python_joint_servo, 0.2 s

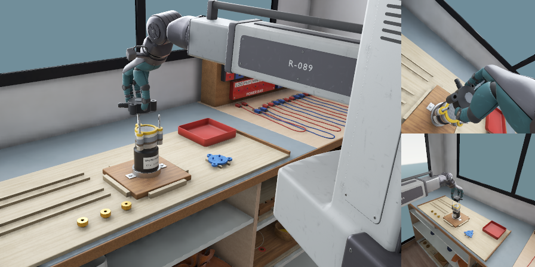R joints -31 92 87 -6 -56 10, 632 346 233, 0 -1 -100, 92 38 -1, 58, tips 17 10 123, 22 76 123, 2 91 123, -12 78 120, -27 80 107. Torso joints 710. Base. Camera -399 533 572, 87 -31 -38, -32 -95 3
arm.servo_j([-0.538, 1.614, 0.087, -0.112, -0.983, 0.178])
arm.gripper.move(0.058)
arm.move_thumb(0.017, 0.010, 0.123)
arm.move_index(0.022, 0.076, 0.123)
arm.move_middle(0.002, 0.091, 0.123)
arm.move_ring(-0.012, 0.078, 0.120)
arm.move_little(-0.027, 0.080, 0.107)
torso.move(0.710)
base.move(0.000, 0.000, 0.000)

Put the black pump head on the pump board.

arm.servo_j([-0.607, 1.619, 0.121, -0.161, -0.997, 0.260])
arm.gripper.move(0.043)
arm.move_thumb(0.017, 0.028, 0.120)
arm.move_index(0.020, 0.070, 0.122)
arm.move_middle(0.004, 0.077, 0.122)
